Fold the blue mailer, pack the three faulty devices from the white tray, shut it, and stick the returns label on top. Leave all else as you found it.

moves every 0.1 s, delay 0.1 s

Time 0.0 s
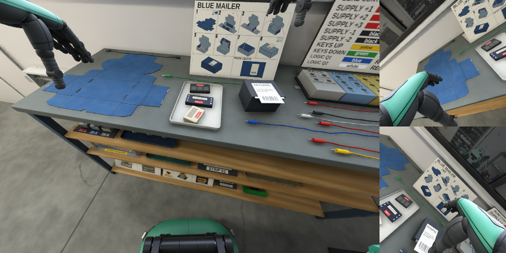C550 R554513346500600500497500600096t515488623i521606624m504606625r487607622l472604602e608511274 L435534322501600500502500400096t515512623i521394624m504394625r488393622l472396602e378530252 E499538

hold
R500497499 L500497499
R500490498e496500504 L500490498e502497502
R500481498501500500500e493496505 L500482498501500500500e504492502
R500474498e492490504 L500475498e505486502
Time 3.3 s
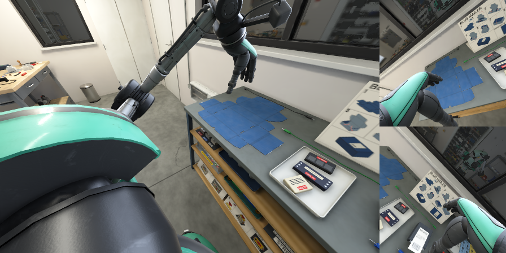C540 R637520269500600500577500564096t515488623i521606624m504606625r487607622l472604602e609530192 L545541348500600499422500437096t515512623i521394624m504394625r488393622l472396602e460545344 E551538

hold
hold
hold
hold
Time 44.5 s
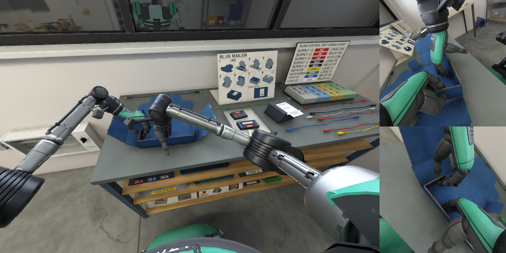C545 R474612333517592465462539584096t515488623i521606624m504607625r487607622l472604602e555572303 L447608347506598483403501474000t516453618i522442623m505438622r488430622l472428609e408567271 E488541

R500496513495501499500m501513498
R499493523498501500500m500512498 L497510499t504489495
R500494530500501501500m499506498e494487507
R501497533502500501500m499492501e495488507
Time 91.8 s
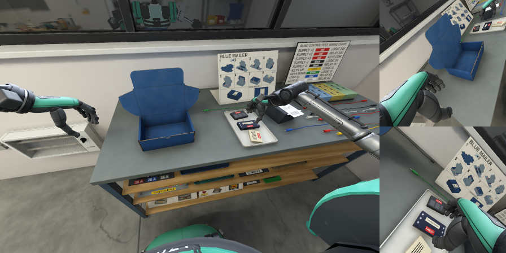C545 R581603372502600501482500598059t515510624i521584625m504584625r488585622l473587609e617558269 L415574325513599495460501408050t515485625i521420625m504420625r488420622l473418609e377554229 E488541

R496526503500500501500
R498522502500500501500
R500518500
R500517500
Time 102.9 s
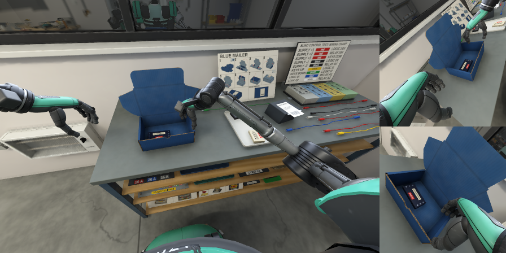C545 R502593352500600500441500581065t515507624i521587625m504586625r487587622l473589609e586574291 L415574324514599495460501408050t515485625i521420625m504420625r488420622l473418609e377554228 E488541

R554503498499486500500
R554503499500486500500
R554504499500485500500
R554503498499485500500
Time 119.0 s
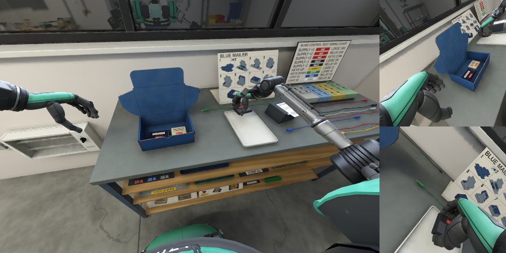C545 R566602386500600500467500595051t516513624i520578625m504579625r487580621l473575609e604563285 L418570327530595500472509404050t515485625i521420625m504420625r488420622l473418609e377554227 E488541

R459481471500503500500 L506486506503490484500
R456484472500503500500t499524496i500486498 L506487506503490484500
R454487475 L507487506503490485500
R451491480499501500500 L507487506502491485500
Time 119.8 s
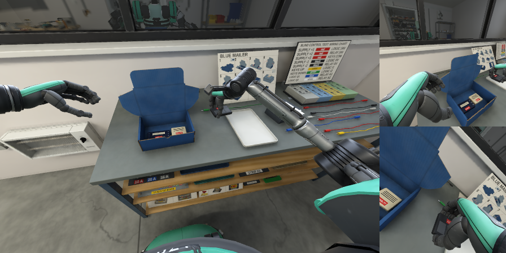C545 R528590367500600500473500596051t515513624i521578625m504579625r487581621l473575609e596567289 L424558333567572520506521402050t515485625i521420625m504420625r488420622l473418609e378557221 E488541

R447500489500501500500e465506518 L507488506503491485500
R447500490e463504517 L508488506503490484500
R447499490500501500500e461503515 L508488505502490484500
R447499489 L509487505502490485500
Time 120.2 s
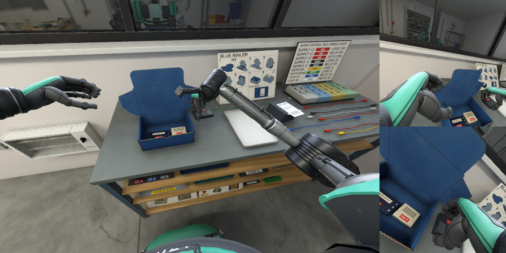C545 R506591362501600500475500597051t515513624i521578625m504579625r487581621l473575609e582571297 L428552336577555532525521405050t515485625i521420625m504420625r488420622l473418609e379560219 E488541

R447500489500501500500t498524496i500487498 L509488506503490485500e501502498
R447500490 L509489505503491484500e504508500
R448502490500501500500 L509488505502491484500
R450505490 L509487506502490484500
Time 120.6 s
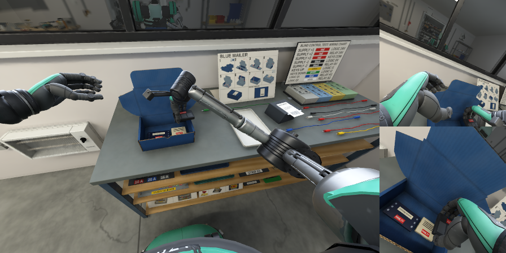C545 R484591358501600499476501597051t514513624i521578625m504579625r487581621l473575609e564571302 L432547338582535545542517411050t515485625i521420625m504420625r488420622l473418609e379562218 E488541

R459516491501501500500 L509487506503490484500
R475530495 L510487505503490484500
R489539497 L510488506502490484500
R497540499500500501500t501524496m501492498 L511487506502490484500
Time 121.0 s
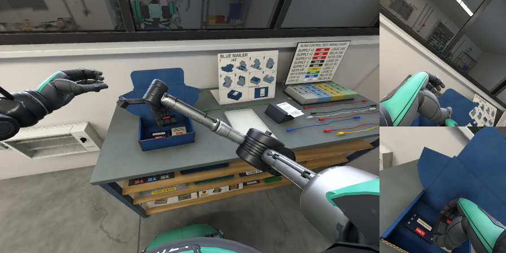C545 R467597354501600500477500597051t514513624i521578625m504579625r487581621l473575609e550572301 L435541341581515557557508418050t515485625i521420625m504420625r488420622l473418609e388576222 E488541

R500533500e504509494 L509490505502493488500
R501525500 L504495502501496494500
R501515500
R500507499
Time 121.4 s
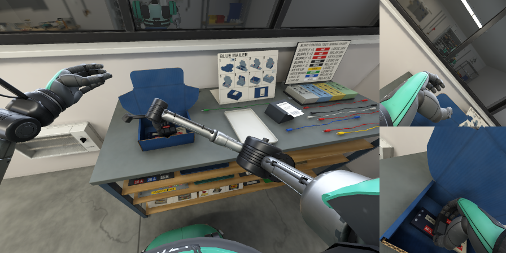C545 R466611354500600500477500597051t514513624i521578625m504579625r487581621l473575609e550576298 L438536343576500565565499424050t515485625i521420625m504420625r488420622l473418609e399587227 E488541

hold
hold
hold
Rt500512498i500493499m500496499r500498500
Rt499500500i500499500m500499500r500500501
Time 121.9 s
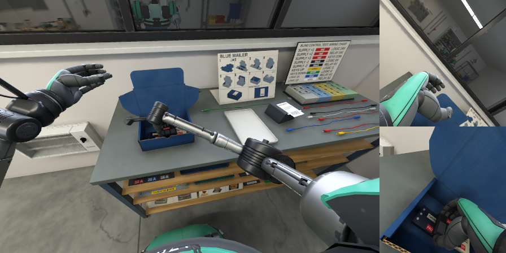C545 R466613354500600500477500597051t514513624i521578625m504579625r487581621l473575609e551577298 L438536343575500566566499425050t515485625i521420625m504420625r488420622l473418609e400588227 E488541

R500499500t500499500i500501500m500501500r500501500l500501500
Rt500499500i500502500m500502500r500502500l500502500
Rt500499500i500503500m500503500r500503499l500503500
R500498500t500498500i500503500m500503500r500503500l500504500
R500489500t500497500i500505500m500504500r500503500l500508500
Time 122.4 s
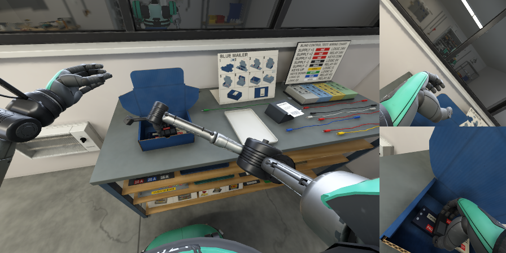C545 R466613354500600500477500597056t514510624i521580625m504582625r487583621l473577609e551577298 L438536343575500566566499425050t515485625i521420625m504420625r488420622l473418609e400587227 E488541

R500477500t501498500l500507500
R500462500
R503453499500501501500t501500500l500503500
R515453499499502506500t500501500l500503500
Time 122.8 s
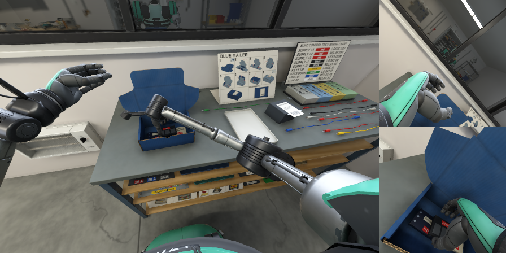C545 R466604354500600500477500597062t515508624i521585625m504585625r487586621l473585609e550575300 L438536343575500566566499425050t515485625i521420625m504420625r488420622l473418609e400587227 E488541

R530462498498503510500e532499501
R544474497498503515500e547507493
R550484496497504517500e555513483
R552489496497504518500
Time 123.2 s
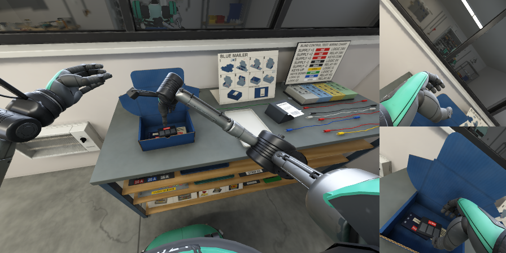C545 R476588353487599499481499598062t515508624i521585625m504586625r487586621l473588609e561574300 L438536343575500566566499425050t515485625i521420625m504420625r488420622l473418609e400587227 E488541

R552490496497505519500 L501498502
R551490495497505519500 L507496511
R550490496497504518500 L514492522499500500500e506499531
R545491498498504518500 L520489533497500499500e511496544
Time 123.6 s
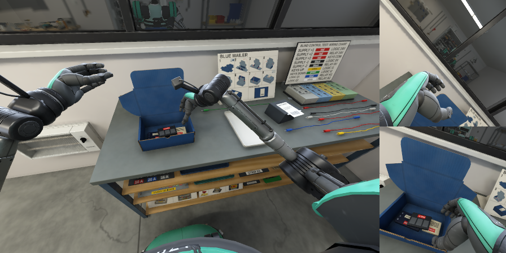C545 R497583352460592497488498599062t515508624i521585625m504586625r487586621l473588609e584579288 L439536345576500566566499424050t515485625i521420625m504420625r488420622l473418609e400588230 E488541

R537493501498504518500 L524487539497500499500e517494550
R528494503499505518500 L526486542497500499500e521491551
R521495505500505518500 L526486542496499500500
R514495506500505519500 L526485541496499500500
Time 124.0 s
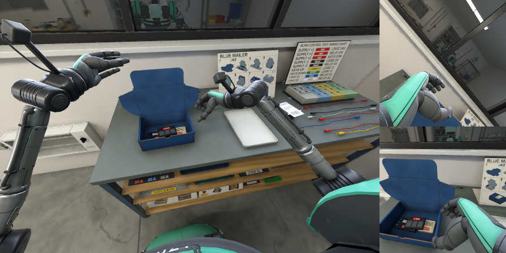C545 R512579351438578498494498600062t515508624i521585625m504586625r487586621l473588609e598580274 L448531360576502565565496424050t515485625i521420625m504420625r488420622l473418609e406585249 E488541

R510496508501506519500 L525486540497500499500
R506498510501506518500 L522488536497500499500
R503498511501506518500 L517490529
R500498511501506518500 L510494516499499500500
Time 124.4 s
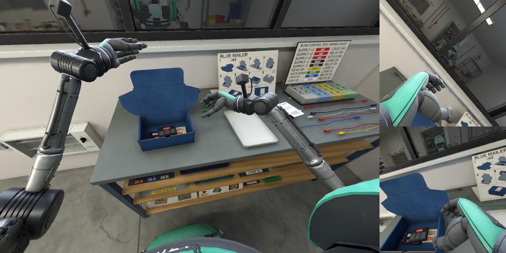C545 R516577355419559504503497600062t515508624i521585625m504586625r487586621l473588609e600585264 L459525377576504565565491424050t515485625i521420625m504420625r488420622l473418609e416578267 E488541

R498499511502506518500
R497499511502506518500
R496499511502506518500
R496499512502507518500 L499500500
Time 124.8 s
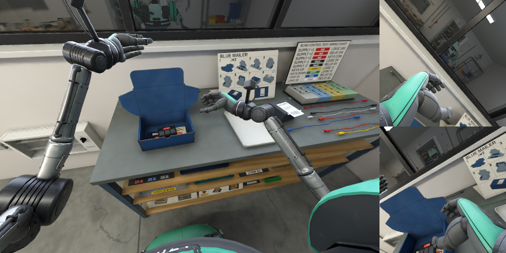C545 R516575360407536513512497599062t515508624i521585625m504586625r487586621l473588609e594591259 L461524381576505565565491425050t515485625i521420625m504420625r488420622l473418609e419576270 E488541

R496499512502507518500
R496499512502506518500
R496499511502506517500
R497499507501504511500
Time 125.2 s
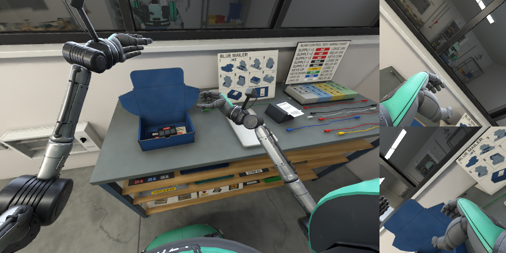C545 R514574366403510522522499598062t515508624i521585625m504586625r487586621l473588609e585597256 L461524381576505565565491425050t515485625i521420625m504420625r488420622l473418609e419576270 E488541

hold
hold
hold
Lt516518499i500487500m500485500r500484500l502496500
Lt515521500i500486500m500482501r500483500l500485496
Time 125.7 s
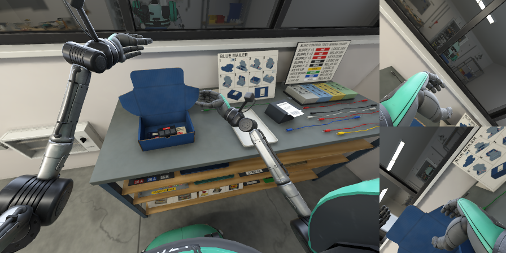C545 R513573368403500526526500597062t515508624i521585625m504586625r487586621l473588609e582598256 L461524381576505565565491425050t515485625i521420625m504420625r488420622l473418609e419576270 E488541

Lt515519499i501483498m500482500r499483499l498485496
Lt515514496i502483497m500482498r498483496l495486495
Lt517508495i502483496m500482497r497483495l495488494
Lt518504494i502483494m500482495r498483494l496491495
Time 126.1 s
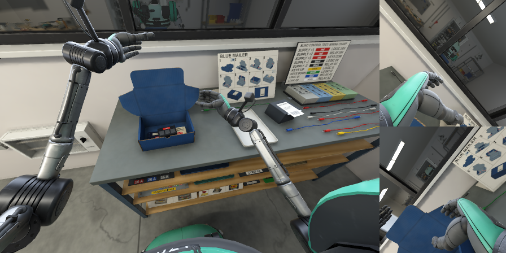C545 R513573368403501526526500597062t515508624i521585625m504586625r487586621l473588609e582598256 L461524381576505565565491425096t535509623i522400624m504397626r487397621l471401605e419576270 E488541

Lt518501494i501484493m500483494r498484493l497491494
Lt516500494i501484491m500486494r499484491l497492494
Lt512500495i501485490m500490496r499485490l498493494
Lt512499495m500493498r499488492l498493493
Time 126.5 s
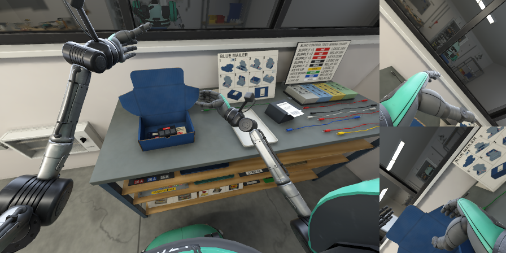C545 R513573368403501526526500597062t515508624i521585625m504586625r487586621l473588609e582598256 L461524381576505565565491425096t558513616i524377615m504374619r484375612l466389597e419576270 E488541

Lt513498494m501495499l497493493
Lt514497493m501495499r499495497l497492491
Rt510491500i500508500m500508500r500508500l500506498 Lt515496491m500495498r499495497
Rt516483500i500506501m500518500r500514499l500515494 Lt515496490m500495498r500495497l499497497
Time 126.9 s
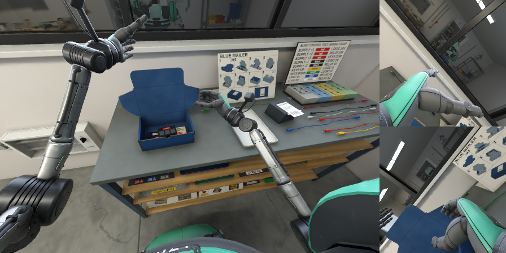C545 R513573368403501526526500597062t515508624i521585625m504586625r487586621l473588609e582598256 L461524381576505565565491425096t575511608i525368608m504366616r483362603l463379588e419576270 E488541

Rt516484499i501517497m500518499r499517498l498512495 Lt514496489r500495496
Rt516487496i502517496m500518498r498517496l497507497 Lt513496489r500497497
Rt518493495i502517495m500518496r498517495l496505497 Lt512495489
Rt518496495i501517494m500518495r498517494 Lt511495489l500499499
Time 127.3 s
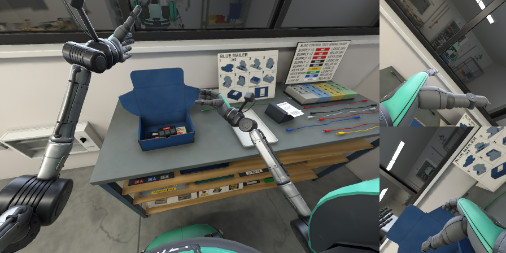C545 R513573368403501526526500597096t534490623i522602623m504606625r486605619l471600605e582598256 L461524381576505565565491425096t594506594i525368608m504361614r483356599l462376585e419576270 E488541

Rt518499494i501516492m500516494r498516492l497505497 Lt511494487
Rt518501494i501516492m500511496r499516491l498505497 Lt511494486
Rt516502494i501513492m500508497r499513491l498505497 Lt510493485
Rt514502494i501509494m500506498r499509494l499505496 Lt509493484
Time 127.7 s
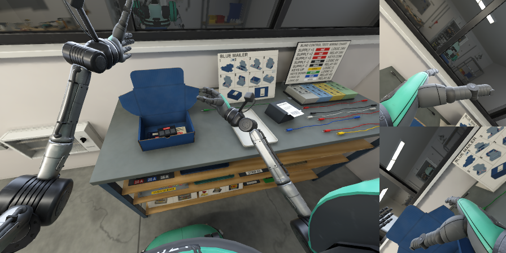C545 R513573368403501526526500597096t558487616i524624614m504628618r484627610l468605602e582598256 L461524381576505565565491425096t608499578i525368608m504361614r483355598l462376584e419576270 E488541

Rt516503492m500506498r499507496l499505496 Lt508492483
Rt516503490m500505498r500505497l498505496 Lt507492483
Rt516503489m500505498r500505497 Lt505492484
Rt513503490r500505496l498505496 L502500501t504493485
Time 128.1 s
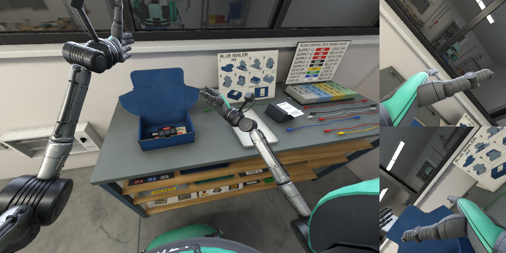C545 R513573368403501526526500597096t579490606i525633608m504636615r483639603l467608600e582598256 L461524381576505565565491425096t620488556i525368608m504361614r483355598l462376584e419576270 E488541

Rt511504491r499505496l499505496 L512504506498500500500
Rt512505489l499505496 L524510511497500499500e513497509
Rt510505490l499505496 L533514514496500499500e511493510
Rt510505489r500500499l498504496 L533516513497500499500e506491509
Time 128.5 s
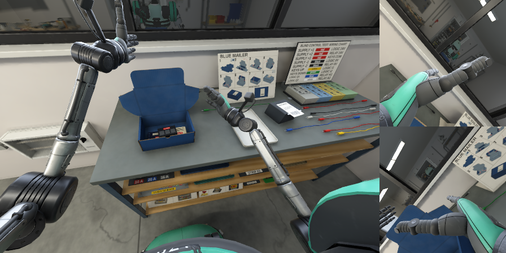C545 R513573368403501526526500597096t596495592i525633608m504639614r482645598l466612597e582598256 L466526384576506565565489425096t623482542i525368608m504361614r483355598l462376584e422575272 E488541

Rt509505488r500501498l498504496 L522515505e502498502
Rt508505489r500502497l498504496 L509515496501500500500e499507494
Rt507505489r500504494 L503513490504500501500
Rt506504491l499504495 L502510487506500502500
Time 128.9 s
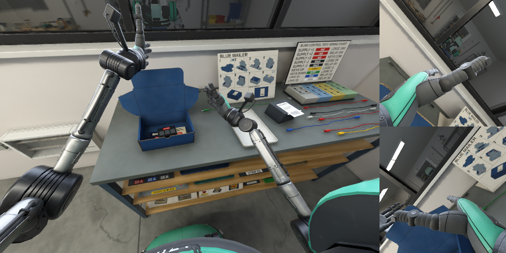C545 R513574368403501526526500597096t608501577i525633608m504639614r482643600l464617593e582598256 L475533386576507565565486425096t623481541i525368608m504361614r483355598l462376584e423575273 E488541

Rt505504491l499504495 L503510487506500502500l499499499
Rt505505490l498504495 L503514488506500501500l496497495
Rt506506487 L502518489507500500500l495497495
Rt505506487l499504495 L502523489507500499500l494498495
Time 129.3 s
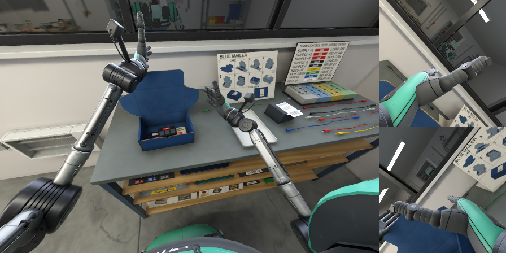C545 R513573368403501526526500597096t616507565i525633608m504639614r483645598l463620589e582598257 L477534381575504566566497425096t623481541i525368608m504361614r483355598l460375583e422580269 E488541

R499501503500500500500t505507486l499504495 L503526486509501498500l496498495
Rt504507486l499504495 L503528482511501497500l499497495
Rt502505489l499504495 L504520478514501497500l503496494
Rl499502497 L506515473515501499500l507496495e513527465
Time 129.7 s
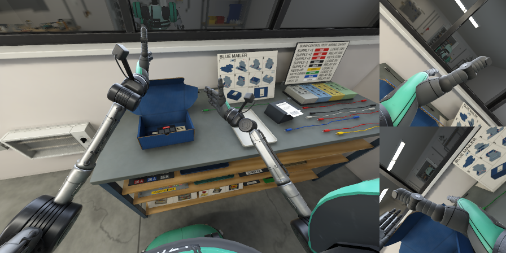C545 R513574368403501526526500597096t622516547i525633608m504639614r483645598l462623585e582598256 L478541373575500566565508425096t623481541i525368608m504361614r483355598l455373579e423588260 E488541

Rl500500499 L507514470515501500500l509499500e512524464
Rl500499502 L507515471515501501500l508502503
Rl501499502 L507516475516502501500l503505509
L506519478517502502500l497510512
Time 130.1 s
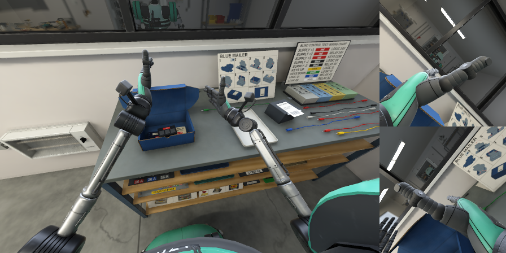C545 R513573368403500526526500597096t623519541i525633608m504639614r483645598l461624583e582598256 L481545361576489564565525428096t623481541i525368608m504361614r483355598l465371577e428597246 E488541

L505522482518501502500l494511512
Rl500500499 L504523486517501502500l495512511
Rl499501499 L503517493511501501500l494507506
Rl499502498 L501507499503500499500l493499499
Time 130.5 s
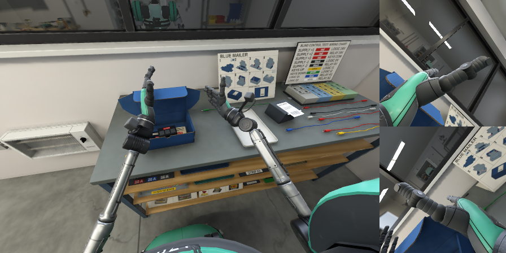C545 R513573368403500526526500597096t623519541i525633608m504639614r483645598l462623585e582598256 L483553353577478560562545436096t623481541i525368608m504361614r483355598l461384592e444604233 E488541

L498492507494500497500l494492492
Rl500500499 L497479512488500495500l500490489
Rl500499501 L494472516485500495500l508493493
L491470517484499495500l511494494
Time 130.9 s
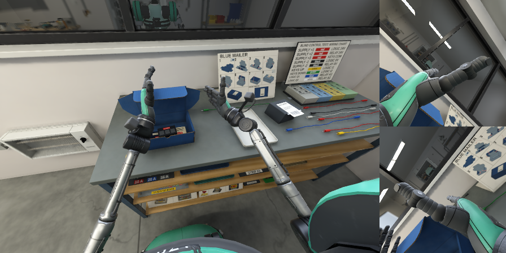C545 R513573368403500526526500597096t623519541i525633608m504639614r483645598l461624583e582598256 L483550355577479560563540433096t623481541i525368608m504361614r483355598l454379586e440603235 E488541

L486469517484499496500l510494493
L479470515486500497500l506495493
L466478507489500498500l499496494
L454487500492500499500l495501501e453476498
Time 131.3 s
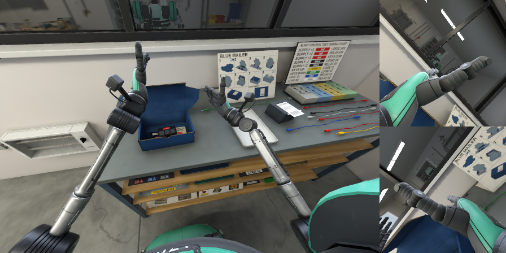C545 R513573368403500526526500597096t623519541i525633608m504639614r483645598l461624584e582598256 L477538361576489564565520427096t623481541i525368608m504361614r483355598l467372579e421593250 E488541

L448492495494500499500l495503505e452476487
L448496495495500499500l497503505e455475482
L452507500495500499500e463479481
R500500502 L457519507495500499500l499501502e473484483
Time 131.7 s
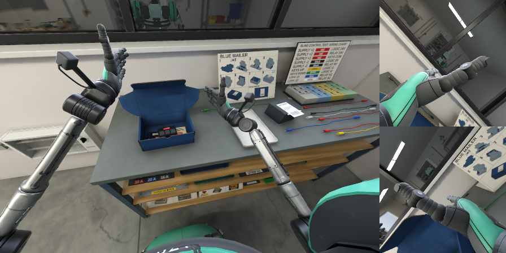C545 R513573368403501526526500597096t623519541i525633608m504639614r483645598l461624584e582598256 L458535361576494565565511425096t623481541i525368608m504361614r483355598l462374582e402583246 E488541

R496500511 L468533514496500499500l499500500e486493488
R491498521 L477541519497499499500e497499495
R486498532 L483546521496500499500l500501501e503503500
R484498538500501501500 L484545521496500499500l500501501e504503503
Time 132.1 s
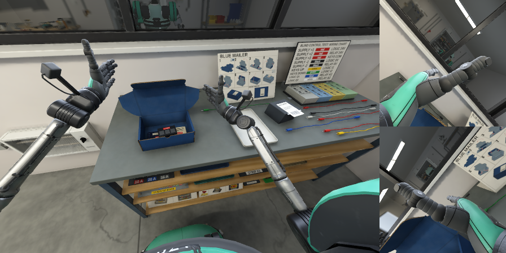C545 R511573372403500525525500597096t623519541i525633608m504639614r483645598l461624584e580598260 L443546366576496565565506425096t623481541i525368608m504361614r483355598l461375583e395579241 E488541

R482498541 L484545521496500500500
R481499539 L486543520497499500500l500500501
R479499530 L495533517497499500500
R479499518 L506522514
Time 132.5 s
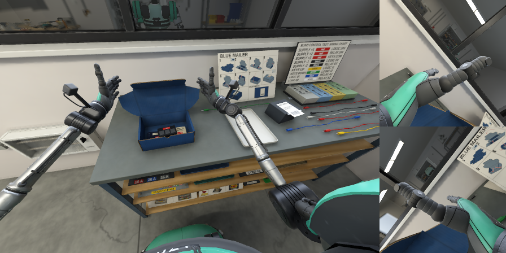C545 R504572388403499526526500597096t623519541i525633608m504639614r483645598l461624584e572594275 L437565374576499565565502424096t623481541i525368608m504361614r483355598l461376584e397580243 E488541

R486499508 L507510508499500500500l500498498
R495500502
hold
Ll500501501
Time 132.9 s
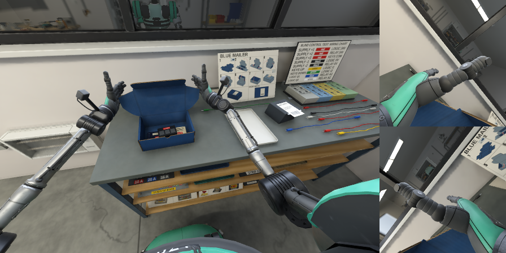C545 R498572393403500526526500597096t623519541i525633608m504639614r483645598l461624584e567592280 L438571378576500565565500424096t623481541i525368608m504361614r483355598l461376584e400581247 E488541

R499500499 L502499500
R493501493 L509499498
R487502485 L516499495
R488501477 L519499488
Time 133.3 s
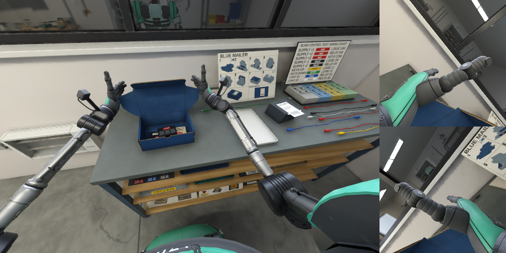C545 R497572392403500526526500597096t623519541i525633608m504639614r483645598l461624584e566593279 L440571378576500565565500424096t623481541i525368608m504361614r483355598l461377585e401582246 E488541

R493500474 L518500481
R494499472500500500500 L518499477
R491499471e498510478 L521499477
R487500473e499508480 L523499481
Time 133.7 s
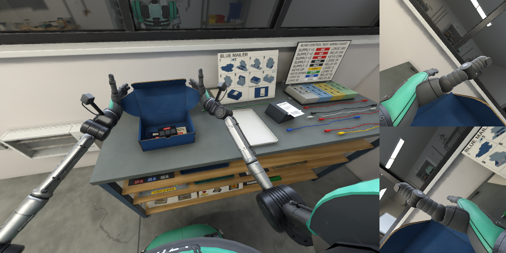C545 R494573382404501527527499596096t623519541i525633608m504639614r483645598l461624584e564598271 L446571371576501565565500424096t623481541i525368608m504361614r483355598l461377585e404587241 E488541

R485500475500502501500e494508480 L524499485500498499500
R481500479500507501500e471511473 L526499489501493499500e539525490
R479500483500513501500e449511466 L526499493501487499500
R480499488500517501500e435506463 L522499497501483499500e570527494
